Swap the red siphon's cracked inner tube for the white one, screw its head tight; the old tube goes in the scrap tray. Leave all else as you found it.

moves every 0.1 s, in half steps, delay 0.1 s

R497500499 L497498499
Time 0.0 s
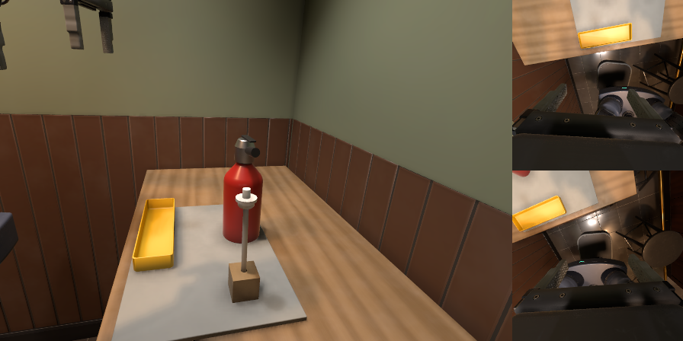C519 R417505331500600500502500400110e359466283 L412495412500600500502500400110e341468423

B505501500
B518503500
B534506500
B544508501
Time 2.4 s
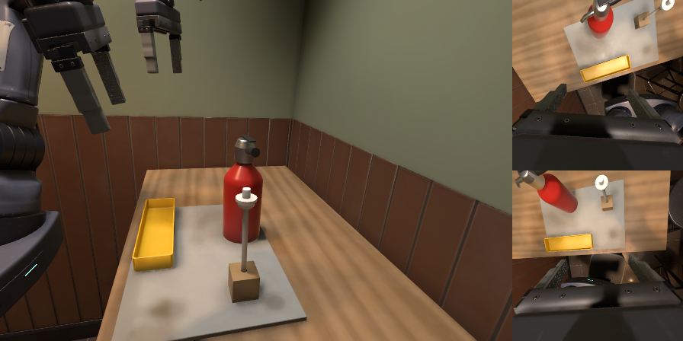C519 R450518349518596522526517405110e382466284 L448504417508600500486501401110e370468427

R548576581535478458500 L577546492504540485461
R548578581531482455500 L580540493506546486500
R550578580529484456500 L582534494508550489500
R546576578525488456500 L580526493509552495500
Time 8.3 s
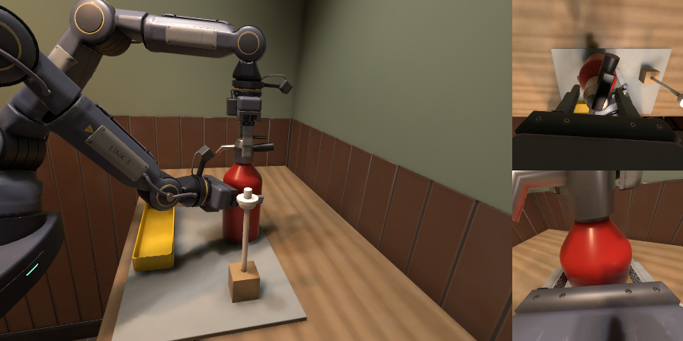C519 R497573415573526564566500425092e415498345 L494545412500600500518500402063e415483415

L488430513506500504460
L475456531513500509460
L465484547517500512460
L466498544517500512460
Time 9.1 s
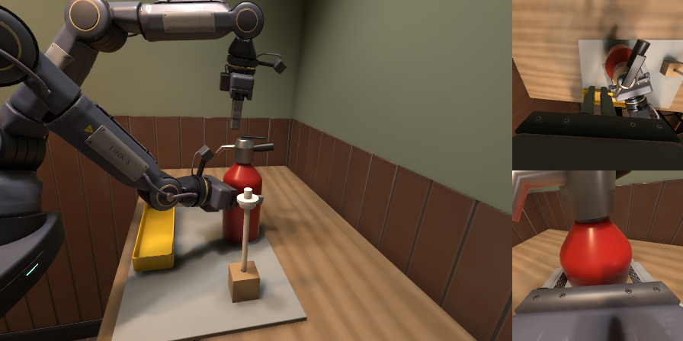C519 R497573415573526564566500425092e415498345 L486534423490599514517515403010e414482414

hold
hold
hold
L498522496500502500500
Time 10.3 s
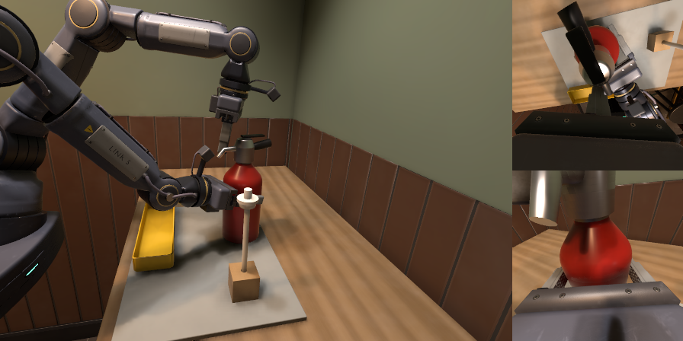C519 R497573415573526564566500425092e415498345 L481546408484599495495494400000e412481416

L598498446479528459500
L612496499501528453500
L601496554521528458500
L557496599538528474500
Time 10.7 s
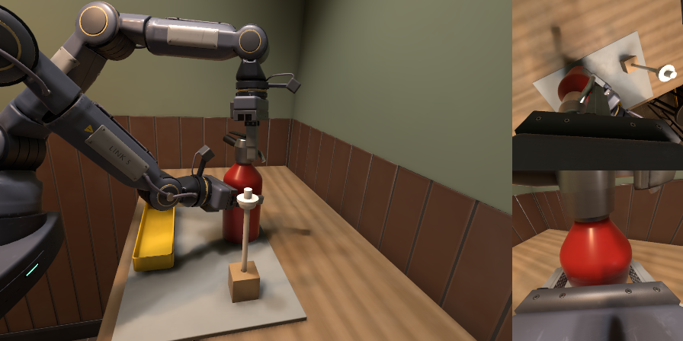C519 R497573415572526564566500425092e415498345 L502546402509599487472491405000e417485416

L506496618546526494500
R497498499 L446494601543526519500
L402496568530528537500
L384496509506528544500
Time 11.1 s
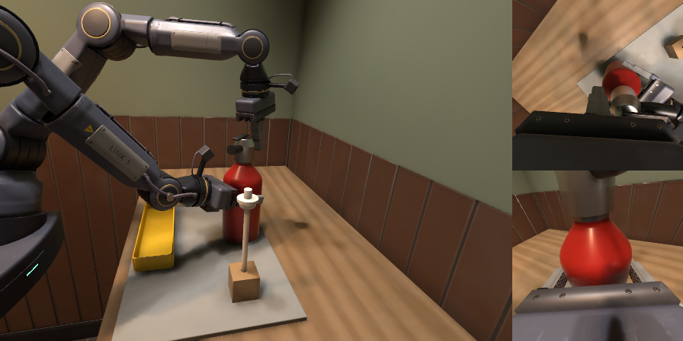C519 R497573415572526564566500425092e415498345 L499546423507599514451516414000e417485417

L390496455484526544500
L425496406464528531500
L476498382454528510500
L534498386455528487500
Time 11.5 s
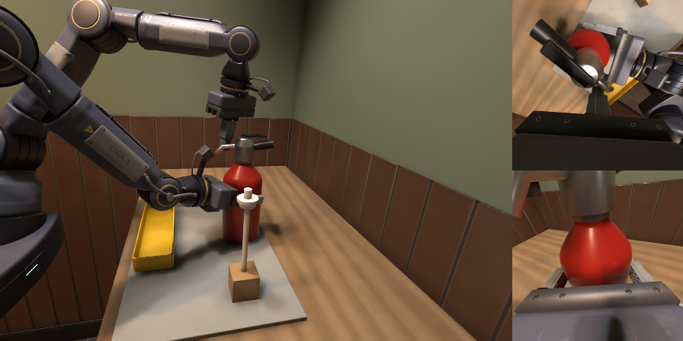C519 R497573415573526564566500425092e415498345 L481546412484599500433490427000e412482419

L583496416468526467500
L610496469489526456500
L610496527511526454500
L581498580531528464500
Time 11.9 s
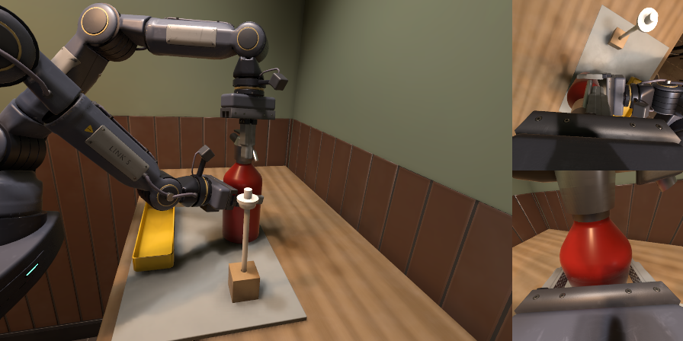C519 R497573415573526564566500425092e415498345 L499545400505599485417496444000e417485419

L536496612545528482500
L475496609545526509500
L422496589537526528500
L391496537516528541500
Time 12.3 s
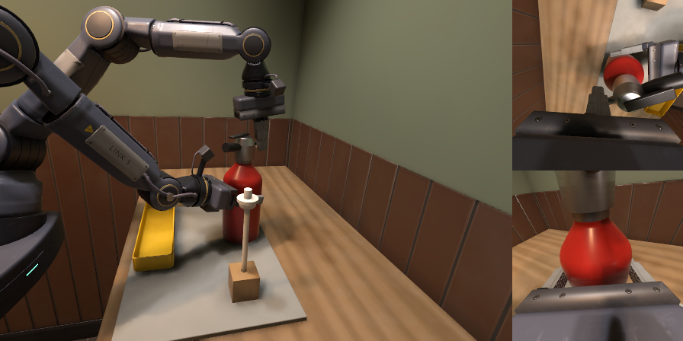C519 R497573415572526564566500425092e415498345 L502545421510599512407513465000e418487419

L382496484497528547500
L408496428474526538500
L448496392459526521500
L505498381454528498500
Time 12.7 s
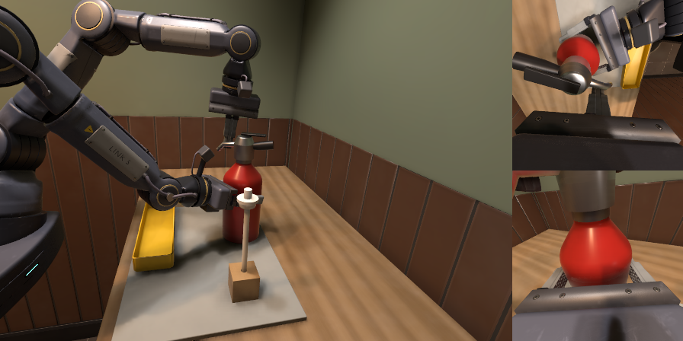C519 R497573415573526564566500425092e415498345 L481545415485599505402486486000e412483421

L559496399459528476500
L598498446477526460500
L614496496499526453500
L595496542519526461500
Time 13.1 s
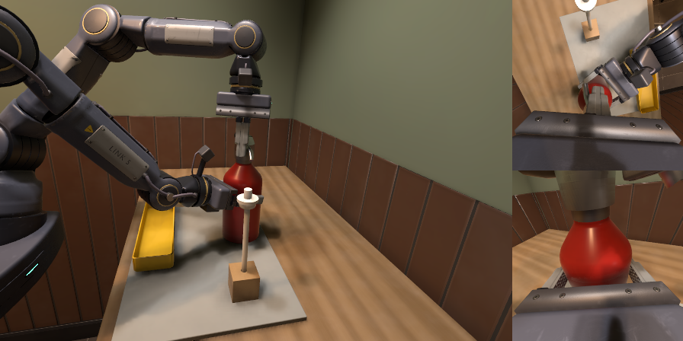C519 R497573415573526564566500425092e415498345 L496545399502599484400504509000e416486421

L559498573531522473500
L525496579533518486500
L499494570528514497500
L489478544519510502500
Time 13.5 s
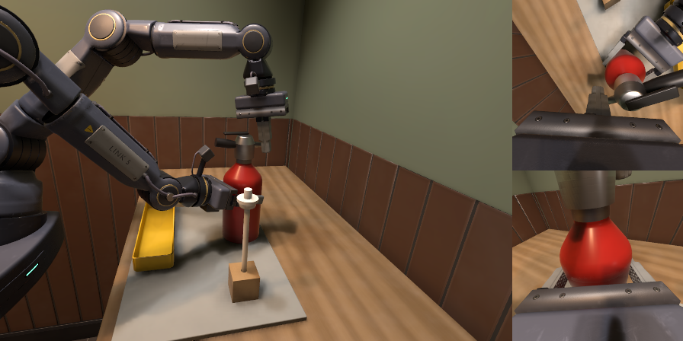C519 R497573415573526564566500425092e415498345 L507544413517599502405516527000e419488420

L488460522511506504500
L484442499503502505500
L476438488497500508540
L461458477493500513540
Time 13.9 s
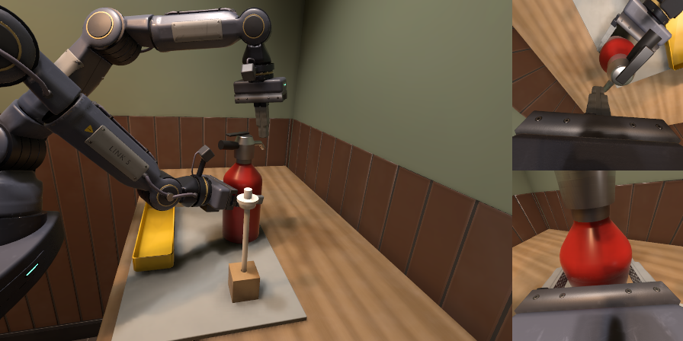C519 R497573415573526564566500425092e415498345 L504535418514599507406511531000e418487419

L450482472491500518540
L452494472491500518540
L461498477494500514540
L478500488496500506529
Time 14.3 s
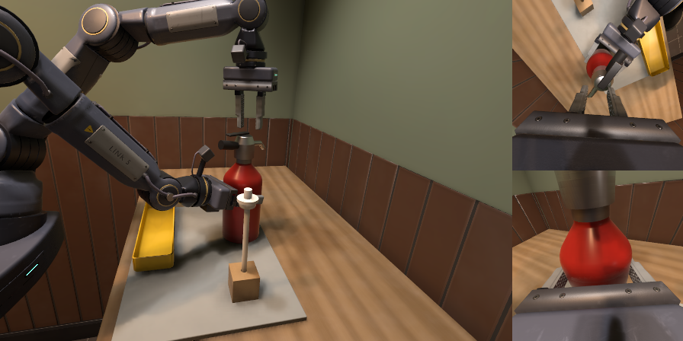C519 R497573415573526564566500425092e415498345 L495532413502600501405502531042e417486419

L490498494
hold
hold
L496522497
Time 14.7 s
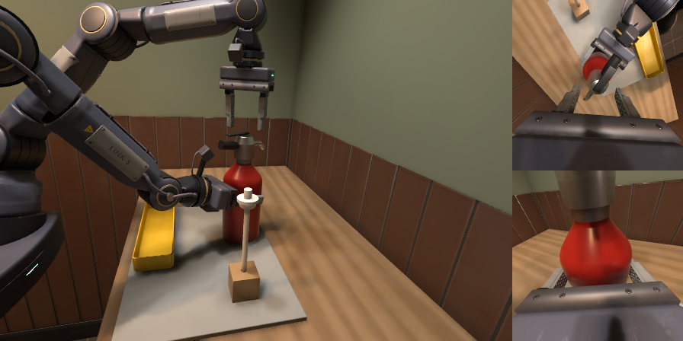C519 R497573415573526564566500425092e415498345 L494532412500600500405500531063e416485419

L496548497501500502500
L497566499
L497566499500500500474
L497546499
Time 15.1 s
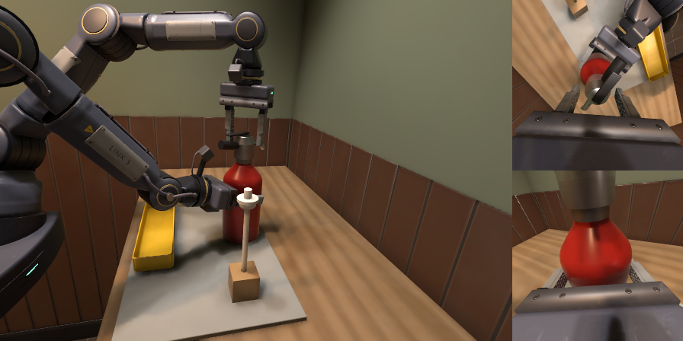C519 R497573415573526564566500425092e415498345 L494540412500600501405499531063e416485421

L498518496
L498504496
hold
hold
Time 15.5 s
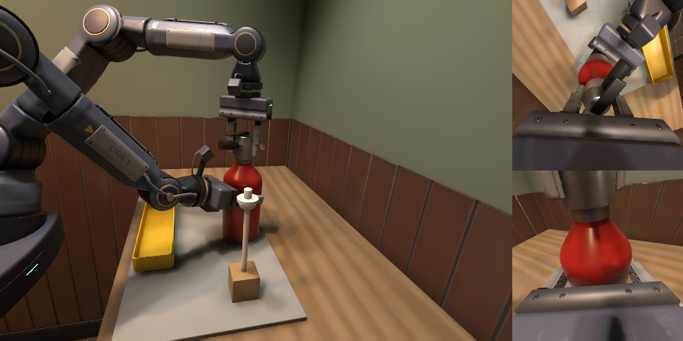C519 R497573415573526564566500425092e415498345 L493547412500600500405500531048e416486422

hold
hold
L497498499500472500500
L497498499500444500500
L497498499500428500500
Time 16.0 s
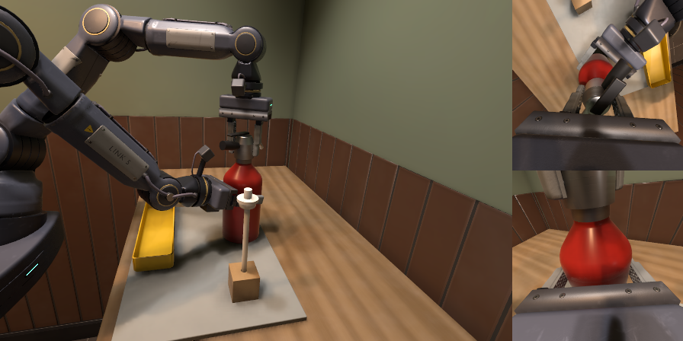C519 R497573415573526564566500425092e415498345 L493547412500600500402500518048e416485422

L497498499500418500500
L497498499500414500500
L496498497500416500500
L496498497500414500500
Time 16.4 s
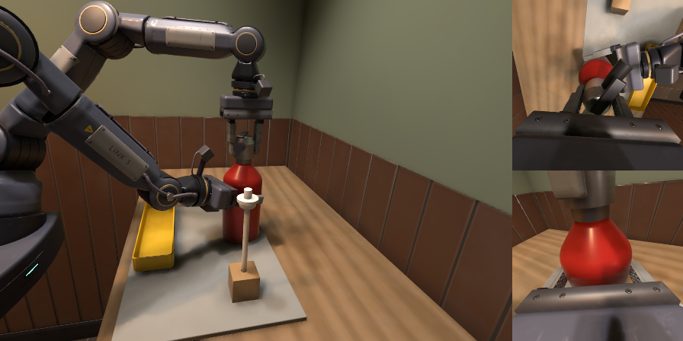C519 R497573415573526564566500425092e415498346 L494547412500600500409500459048e415484419

L496498497500416500500
L496498497500414500500
L496498497500416500500
L496498497500422500500
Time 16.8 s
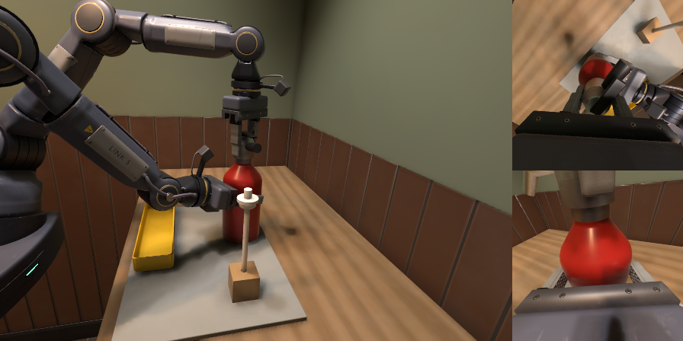C519 R497573415573526564566500425092e415498346 L494547412500600500450500413048e415483416

L496496497500434500500
L496492497500460500500
L496488497
L496488497
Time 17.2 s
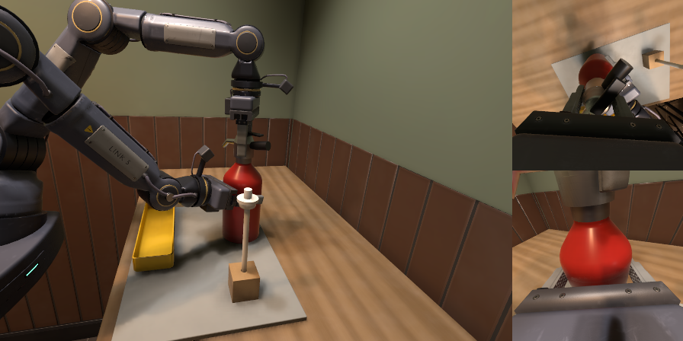C519 R497573415573526564566500425092e415498346 L494546412500600500487500401048e415483414

hold
L498496496500500500500
hold
R497498499500500500517 L499496498
L497486499
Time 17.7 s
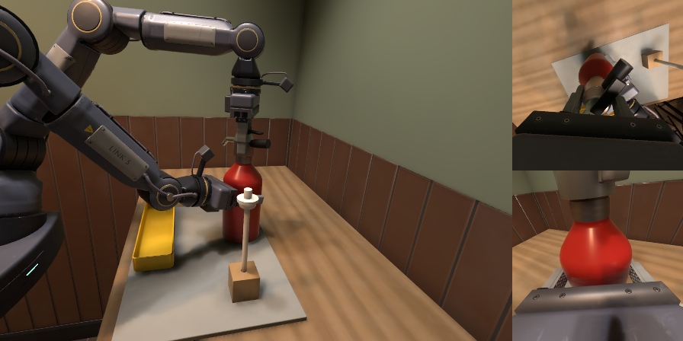C519 R497573415573526564566500425092e415498345 L493545412500600500487500401048e415483414

L497472499
L496450502
R498496496 L493436513
R497492495 L485444541
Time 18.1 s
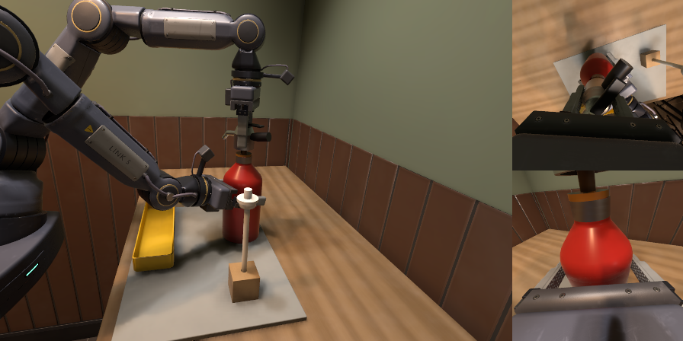C519 R497573415573526564566500425109e415498346 L493540412500600500487500401048e415483414

R495486494503500496500 L476462573
R486464489505500493500 L471474593
R478440482510500488500 L469476603
R473420478513500487500e470460481 L467476604
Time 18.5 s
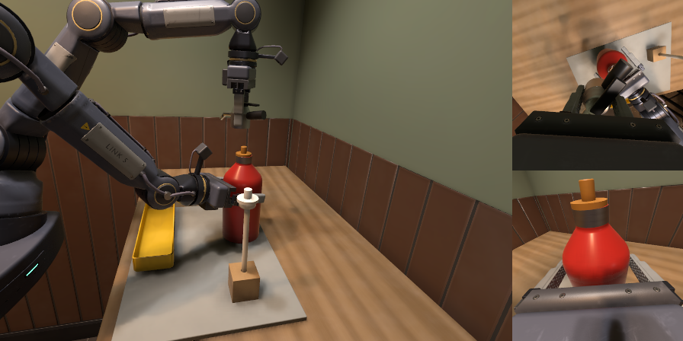C519 R496569414573523564566500425109e414496344 L490531426500600500487500401048e411481419

R472414476514500484460e469458478 L470476600
R472412476514500484460e471460474 L474480585
R473414473512500485460 L479484569
R478434478510500488500 L486490539
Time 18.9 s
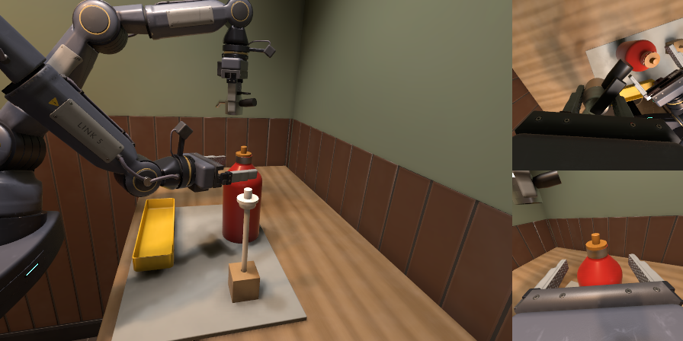C519 R491552410575509566566500425109e407486339 L484526448500600499487499401048e409482427

R484456486507500492460 L493494513
R492478493504500496460
R498492496504500498469
R499498498
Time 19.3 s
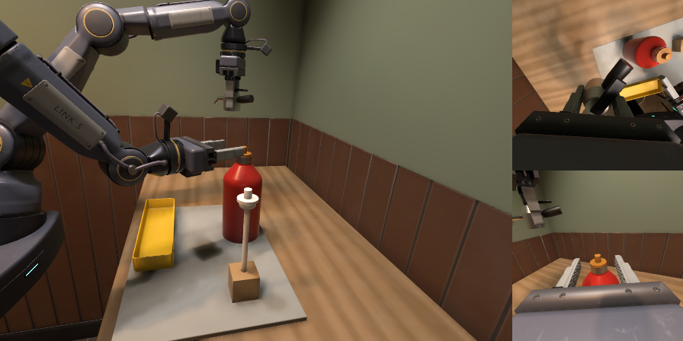C519 R487542406575501566566500425054e404482335 L482525453500600500487500401048e409483428

hold
hold
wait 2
R507502505
R518506518
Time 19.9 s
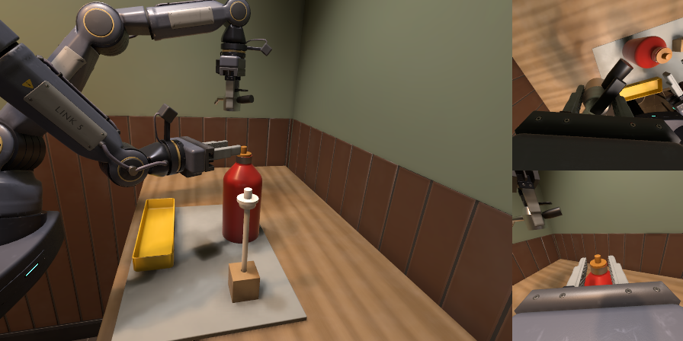C519 R488542407575500566566500425038e404482335 L482525453500600500487500401048e409483428

R530506528
R533506530500502500471
R525502523
R513500513
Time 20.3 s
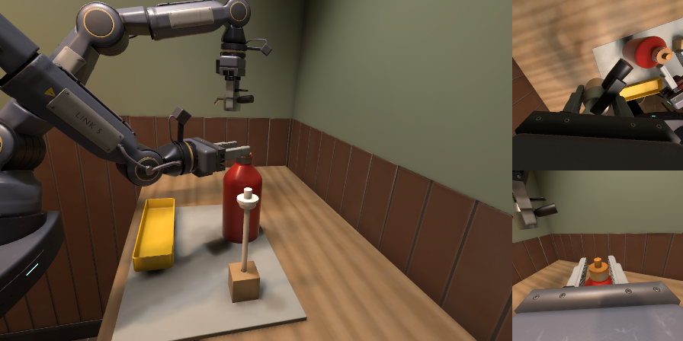C519 R494543412575500566566500425038e407486339 L482525453500600500487500401048e409483428

hold
hold
R498498496
R499498498500500500495
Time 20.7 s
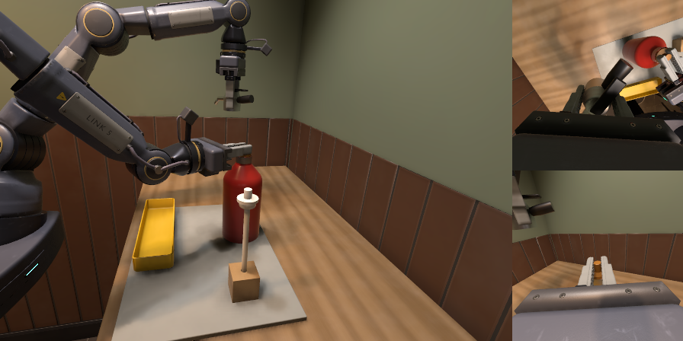C519 R496543414576500565565500424012e408488340 L482525453500600500487500401048e409483428

R499498498500500500495
hold
R496498497
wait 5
R498498496
hold
hold
hold
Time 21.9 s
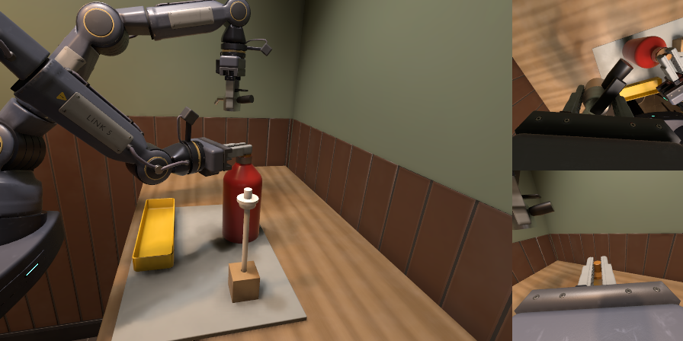C519 R496543414576500565565500424012e408488340 L482525453500600500487500401048e409483428

R496488497
R496474497
R496448497
R498420496
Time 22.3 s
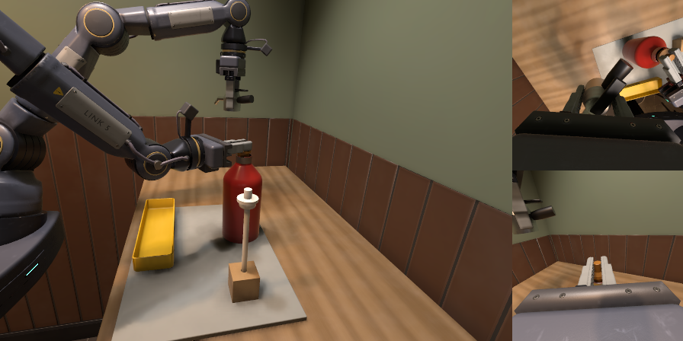C519 R496541414576500565565500424012e407487339 L482525453500600500487500401048e409483428

R498394496
R497380499
R497372499
R496372497
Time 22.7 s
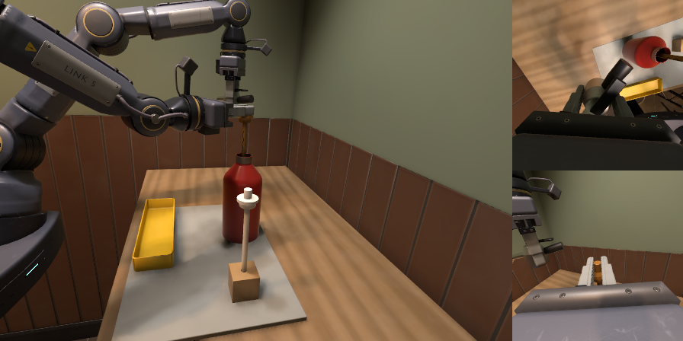C519 R496518414576500565565500424012e401479332 L482525453500600500487500401048e409483428

R496374497
R496382497501498502500
R485418492501496515500
R472462485504496534500
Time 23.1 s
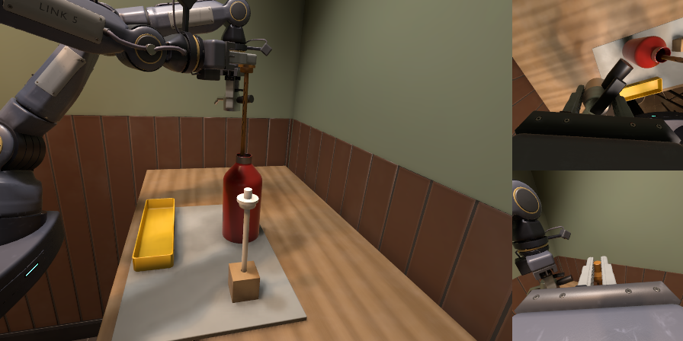C519 R495492414575501566566502425012e395473325 L482525453500600500487500401048e409483428

R452510477507496559500
R438552471507496580500
R431582465503502595500
R432598463500512598500e491496491
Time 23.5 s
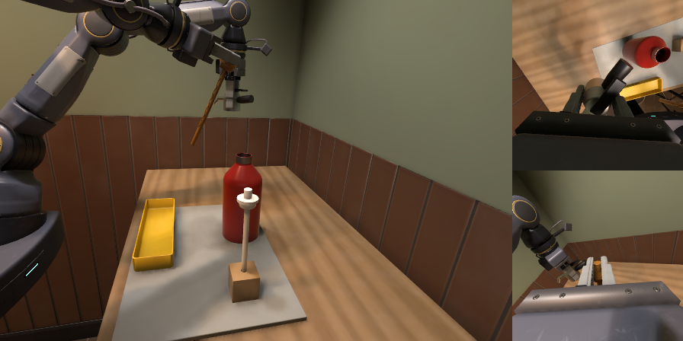C519 R485497409565533569558536427012e390469316 L482525453500600500487500401048e409483428

R437610465495522592500e499502512
R445622458491530588500e505508527
R449628461486536579500
R453630461482542572500
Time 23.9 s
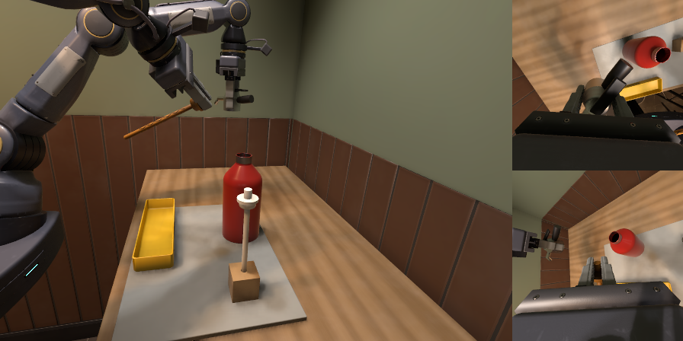C519 R473522401540571557511558419012e388468317 L482525453500600500487500401048e409483428

R458626461480548562500
R458630461477554556500
R459626463476558546500
R460624462474560538500
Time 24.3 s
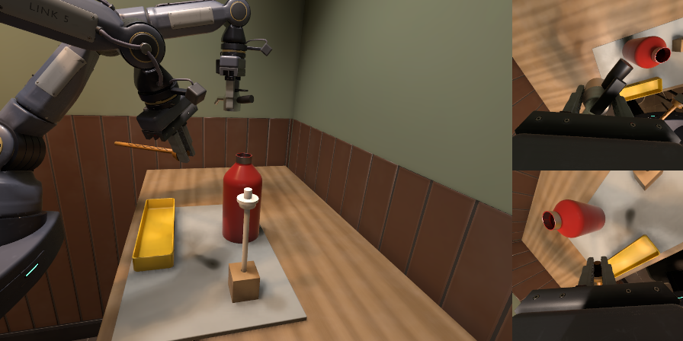C519 R464549393520592533457538418012e390473328 L482525453500600500487500401048e409483428

R458620461473564531500
R454620458473570527500
R453606461474568520500e488548578
R455594464476564514500e485548573
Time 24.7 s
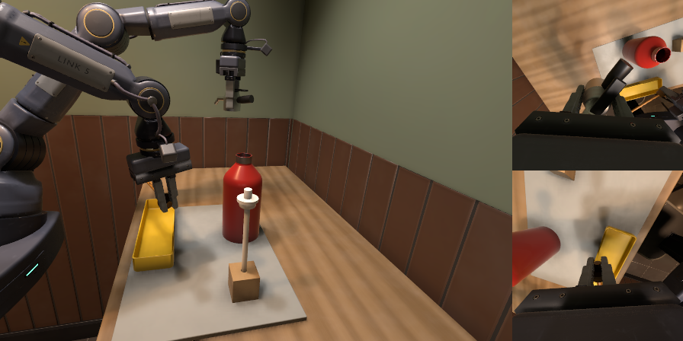C519 R456572386509599510421514440012e390480344 L482525453500600500487500401048e409483428

R464566473482550509500e489538553
R475538481491532505500e493524530
R486516489496516502500e496512513
hold
